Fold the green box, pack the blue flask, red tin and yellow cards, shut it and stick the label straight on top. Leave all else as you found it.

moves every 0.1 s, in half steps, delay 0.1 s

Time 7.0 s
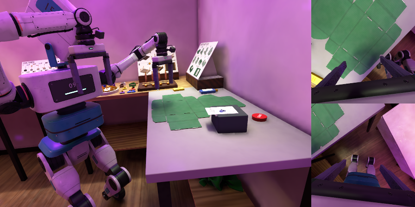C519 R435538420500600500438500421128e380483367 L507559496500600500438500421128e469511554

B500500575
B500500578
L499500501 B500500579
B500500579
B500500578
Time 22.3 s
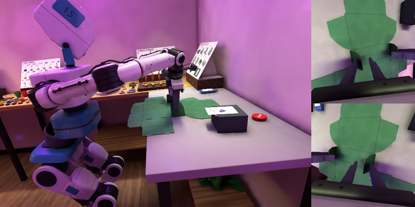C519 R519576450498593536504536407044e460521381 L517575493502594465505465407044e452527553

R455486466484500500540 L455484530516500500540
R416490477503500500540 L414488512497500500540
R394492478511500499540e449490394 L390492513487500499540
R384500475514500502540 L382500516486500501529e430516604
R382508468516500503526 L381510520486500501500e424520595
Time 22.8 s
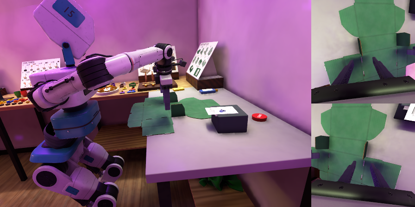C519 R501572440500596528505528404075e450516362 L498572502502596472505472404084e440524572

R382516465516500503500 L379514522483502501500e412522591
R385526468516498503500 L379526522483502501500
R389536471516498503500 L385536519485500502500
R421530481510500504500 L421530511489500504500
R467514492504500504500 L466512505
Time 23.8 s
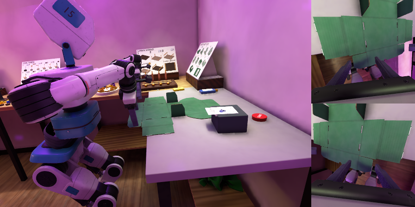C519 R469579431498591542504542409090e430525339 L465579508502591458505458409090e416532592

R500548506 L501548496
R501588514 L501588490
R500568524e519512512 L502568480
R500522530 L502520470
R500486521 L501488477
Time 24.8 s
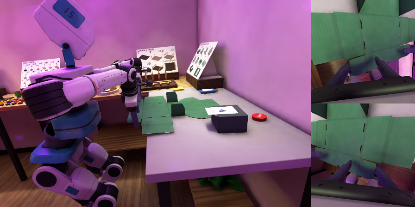C519 R469584437498591542504542409075e435525342 L466583502502591458505458409087e420533590

R498472517499498499480 L499472483500500500468
R498480520496498502500 L502478480504500501500
R499484528492500501500 L502482470507500501500
R500486540490500499500 L502488462510500501500
R498492544499500499500 L503494457503500500500
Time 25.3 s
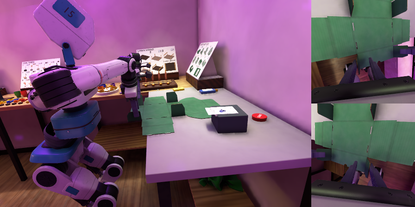C519 R468577444498593537505537407045e441519350 L466577495501593463505463407045e428527584

R497500546510500501500e515494519 L503500454493500499500
R496512544510500501500 L501510453490500499500
R498522544507500501500 L502522456492500501500
R498536538 L502534462
R498540530 L501538469499500499500
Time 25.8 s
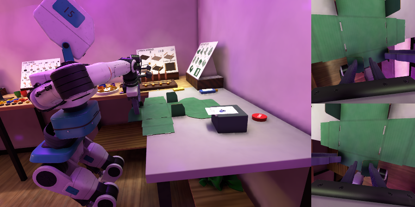C519 R468580455498591542504542409044e446518355 L467580484501591458505458409044e433528580

R498526517 L499526483
R500502503 L500504497
R502476486 L501476514
R502458470499500499500 L499458531
R503456452491500498500 L498456551508500499500
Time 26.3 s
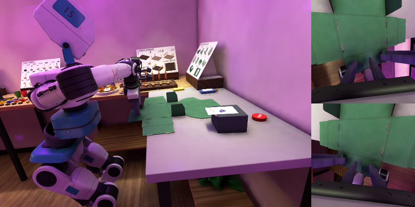C519 R468581456498591542504542409044e447520356 L467581483502591458505458409044e435530579

R503464436482500500500 L497464564520500502500e484468510
R503474439472500499500 L498474560530500502500e499460492
R505478446469500499540e498462517 L501480554530500502540e506464484
R521470433486500501540e478484483 L516470570514500502540
R537462413507500501540e452518442 L531460592493500499540
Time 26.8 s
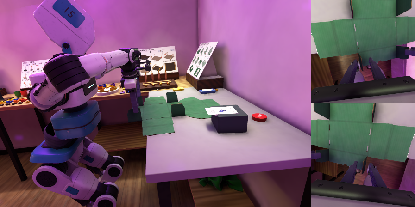C519 R469572440499597524505524403044e443513355 L467572499501597476505476403044e432522580

R536486393518500500540e433548419 L531484607482500500540
R528520386518500500540e426562421 L523522616482500500540
R522554391517500502521e425562434 L514554611482500500521
R514568406517500502500 L507568594483500498500
R506546444510500501500 L504548556490500499500
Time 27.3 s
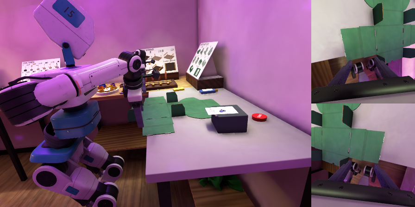C519 R477576411498592540504540408090e426525336 L473576529501592460505460408084e413530594

R502516483 L501516520
hold
hold
hold
R500500500
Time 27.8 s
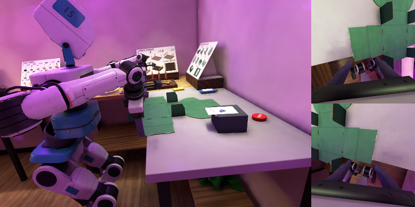C519 R478580407498591542504542409090e420529333 L473580533501590457505457410090e407534596

hold
hold
R499544507 L500546497
R500582516 L499584489
R499564531 L500564473
R497518540 L502518462
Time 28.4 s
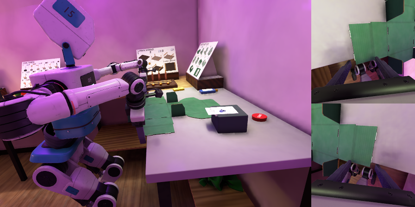C519 R478591409497591542504542409090e421531333 L473591531501591458505458410090e407536596

R498482530 L501482472
R501460514 L501458487
R502442507e502474504 L502440491
R504432511500500500489e508472509 L505432488499500499489e515476495
R507428517e515474513 L509428484e522474490
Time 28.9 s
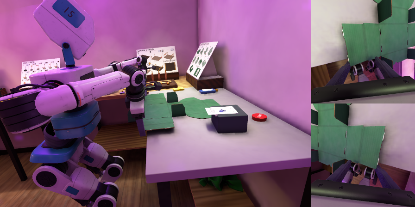C519 R478580415498591542504542409091e425527336 L474580525502591458505458409091e411533594

R510426522501500501479e524472518 L513426479500500500479e529472483
R513426533500500500500e531466528 L518426468501500501500e542468476
R514428544497498500472e539460537 L519428458503500500490e549464469
R513436554496498499500 L519436448504502501500e552464463
R512444562496500499490 L519444439504500501490
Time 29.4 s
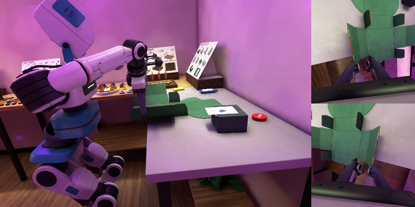C519 R481562424498591540505540409060e432519341 L478562518502591460505460409060e419526589

R513454570497500500500 L520454432503500500500
R513464576497500500500 L520464427504500498500
R512478583496500499500 L520478419504500498500
R510488586496500499500e537466567 L520488414503500500500
R505500585e531472565 L513500416503500500500
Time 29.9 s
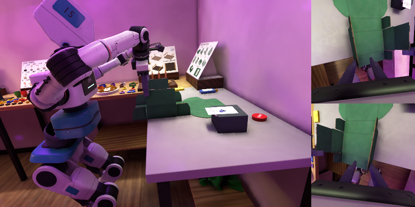C519 R484552447498594535505535407050e446507362 L484552495501593464505464407051e437516572

R500506569499502499500 L506506433503500500500
R500496503 L500494497501500499500e498490496
R503480436 L497480564e470496537
R504480402 L495482597e455506557
R500490406501504501540 L500490596499506499460e463514548
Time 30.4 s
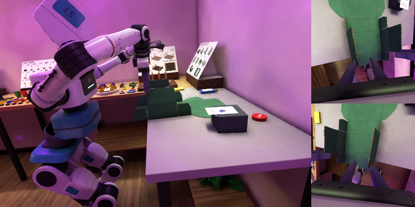C519 R485550446499594535504535406050e447506364 L484550496502594466505466406051e438514570

R479486460508536509540 L529488561502536489460e499506504
R458482524517572517540 L558486516506570478460
R455506567521586521540 L556516472505584473500
R461534586523586523540e487484497 L543556448505584473500
R467550591521582521527e494472513 L528574444504580471470
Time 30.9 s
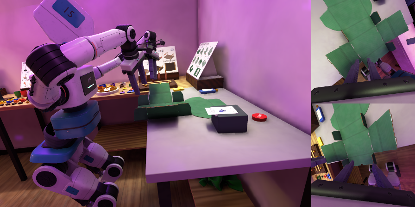C519 R476551449510588546446543428089e437505352 L495553501499595468446472421011e442518567

R473554585521578519500e497460527 L517574448503574473500
R478556576521572519500e504456538 L508570454503568476500
R486554565519564517500e509454550 L506566460504562477500
R488556559516560515500 L505562467503558479500
R489566555515556513500 L502570470502554483500
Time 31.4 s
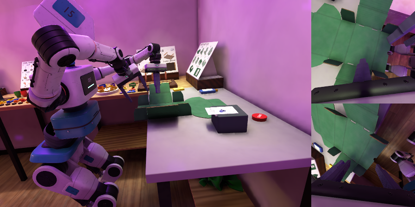C519 R471564467526584548411540480096e438496361 L497570490500596471407489464000e447525562

R490586550513548512500e534478589 L501584474502548486500
R492580539510536509500e545512569 L499576480502534489500
R496542520e532520533 L499538489501516493500
R499510504503504500500
L500498500
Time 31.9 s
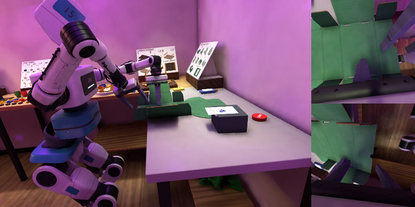C519 R469580477535582545406533513096e445492379 L497586485501596473400500495000e449534560

hold
R501500501
hold
R501500501
R503500500
hold
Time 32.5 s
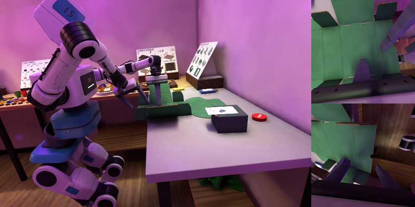C519 R470580477535582546407533513096e446492378 L498586485501596473400500495000e449534560

hold
hold
R510538504500504497500 L503512503
R519572506500508494500 L506522502
R524558506498506496500 L506518502
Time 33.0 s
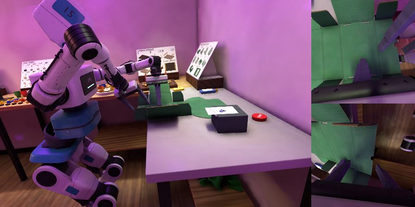C519 R471586477537581545407534515096e447494380 L498587485501596473400500495000e449535560

R527518503e509510511
R521484500e490486496 L500506500
R513464501500498503484e480474490
R509456502501496508500
R506458505501496511464
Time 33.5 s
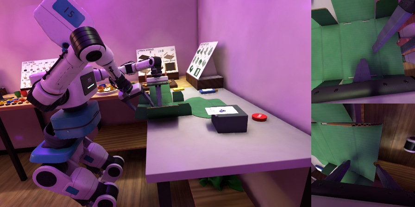C519 R476585478536582544407533515096e448494382 L498588485501596473400500495000e449536560

R506462508501494511500
R512466508501492514460
R519472506501492517470
R522478506501492520469
R522482506501490520500
